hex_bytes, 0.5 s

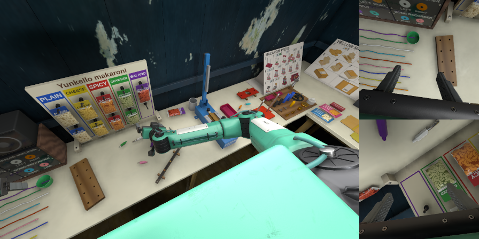R -159 632 475, -44 46 77, -89 -36 -29, 110. L -540 514 115, -15 94 31, 90 0 43, 73. Base. Camera 748, 1 77 63, 100 -1 0

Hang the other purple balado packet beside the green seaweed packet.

74D63874E8F0A68B8E00080080080080080080056E800800800
